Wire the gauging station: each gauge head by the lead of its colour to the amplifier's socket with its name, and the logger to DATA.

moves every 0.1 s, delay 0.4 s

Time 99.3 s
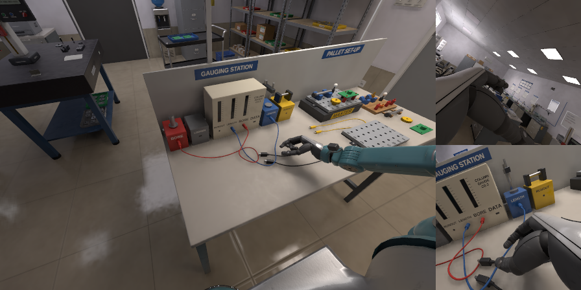C545 R564621369413548508509500600011t515529625i516566625m507543574e619551291 L394476211451504587582537544096t515512623i521394624m504394625e405536142 E478545

R488513502500498501500
R495514501
R499514500
R501513500
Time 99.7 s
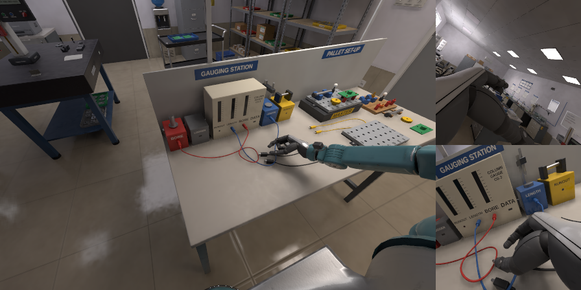C545 R552623371412547502503501600011t515529625i516566625m507543574e616555294 L394476211451504587582537544096t515512623i521394624m504394625e405536142 E478545

R501511500
R500507500
hold
hold
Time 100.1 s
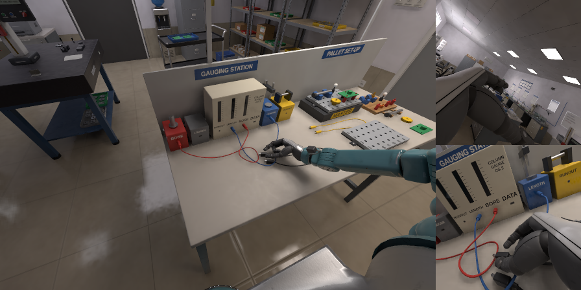C545 R551629371411546501502501600011t515529625i516566625m507543574e613560297 L394476211451504587582537544096t515512623i521394624m504394625e405536142 E478545

Rt500504500i500498500
Rt500506500i500496500
Rt500506500
Rt500506500i500496500
